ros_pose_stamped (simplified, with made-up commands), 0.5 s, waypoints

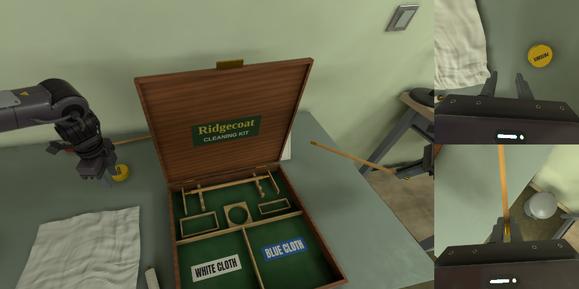R 511 -567 107, 23 32 -92, 79 -61 -2, 11. L 493 323 103, 0 0 -100, 100 0 0, 36. Base. Head 0 46. Camera 135 -2 621, 70 0 -72, 0 -100 0
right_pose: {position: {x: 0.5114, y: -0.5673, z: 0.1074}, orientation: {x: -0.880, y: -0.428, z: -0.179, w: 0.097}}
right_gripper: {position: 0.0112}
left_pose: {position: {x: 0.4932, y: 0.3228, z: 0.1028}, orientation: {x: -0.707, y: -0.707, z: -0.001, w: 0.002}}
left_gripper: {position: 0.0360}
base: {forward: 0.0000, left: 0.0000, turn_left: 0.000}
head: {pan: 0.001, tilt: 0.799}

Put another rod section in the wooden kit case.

right_pose: {position: {x: 0.5123, y: -0.5667, z: 0.1071}, orientation: {x: -0.880, y: -0.428, z: -0.179, w: 0.098}}
right_gripper: {position: 0.0071}
left_pose: {position: {x: 0.4941, y: 0.3230, z: 0.1022}, orientation: {x: -0.707, y: -0.707, z: -0.001, w: 0.002}}
base: {forward: -0.0075, left: 0.1421, turn_left: -0.293}
head: {pan: -0.001, tilt: 0.798}
